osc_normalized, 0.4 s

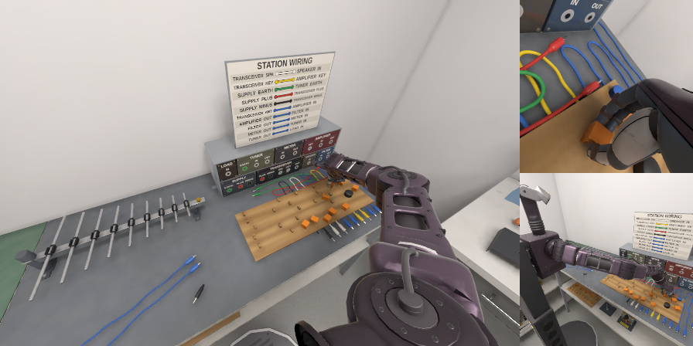R 468 -602 877, 0 0 -100, 27 -96 0, 19, tips 12 22 105, 20 54 105, 5 54 105, -8 34 56, -17 33 50. Base. Head -28 42. Camera 124 -43 1453, 65 -35 -67, -47 -88 0

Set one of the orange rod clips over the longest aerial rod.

[0.001, -0.001, 0.061, 0.000, 0.000, 0.000, 0.91, 0.001, 0.020, -0.003, -0.009, -0.023, -0.008, -0.004, -0.011, -0.001, 0.000, 0.000, -0.021, -0.002, 0.001, -0.022, 0.000, 0.000, 0.000, 0.000, 0.000]
